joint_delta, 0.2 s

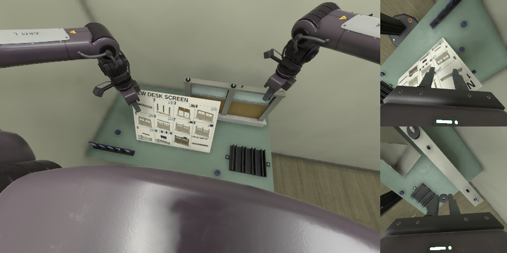R joints 106 32 -119 75 -74 19 81, 581 -233 295, 0 0 -100, 77 -63 -1, 22. L joints 113 60 -128 106 -71 7 87, 453 324 256, 0 0 -100, 72 70 0, 45. Torso joints 939. Base. Camera 120 13 772, 47 9 -88, 19 -98 0

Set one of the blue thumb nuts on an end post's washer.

R502457471363479554434478 L438562508474525456466500 T499 B500500500
